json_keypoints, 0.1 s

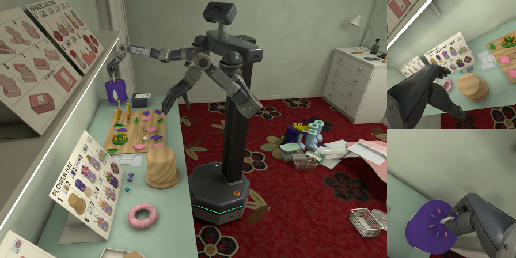R 652 -588 1039, 0 0 -100, 96 -26 0, 1, tips 15 34 124, 16 56 126, 6 44 73, -10 40 65, -21 39 59. L 457 400 1199, 0 0 -100, -100 0 0, 96, tips 15 12 123, 21 -106 124, 4 -106 125, -13 -107 122, -28 -104 102. Base. Camera 764 1394 1730, -31 -79 -53, -93 36 0
{"right": {"points": [652.3, -587.9, 1159.2, 642.1, -585.2, 1039.2, 662.4, -590.7, 1039.2], "thumb": [14.9, 34.0, 124.4], "index": [15.9, 56.3, 126.0], "middle": [6.0, 43.7, 72.8], "ring": [-9.9, 39.9, 64.7], "little": [-21.4, 38.8, 58.5]}, "left": {"points": [457.9, 400.7, 1319.2, 399.5, 400.5, 1199.4, 515.5, 400.4, 1199.0], "thumb": [15.1, 12.1, 123.1], "index": [21.1, -105.7, 124.2], "middle": [4.0, -106.2, 125.3], "ring": [-12.5, -106.9, 121.5], "little": [-28.1, -104.4, 102.2]}, "base": [0.0, 0.0, 0.000]}

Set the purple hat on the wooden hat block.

{"right": {"points": [623.2, -624.7, 1170.7, 613.3, -622.0, 1050.7, 632.6, -627.3, 1050.7], "thumb": [15.2, 35.8, 123.8], "index": [16.0, 53.9, 125.4], "middle": [5.9, 43.7, 73.2], "ring": [-10.0, 40.0, 64.7], "little": [-20.7, 38.8, 59.0]}, "left": {"points": [457.3, 400.3, 1319.5, 399.1, 400.1, 1199.6, 515.1, 400.1, 1199.4]}, "base": [0.0, 0.1, 0.000]}
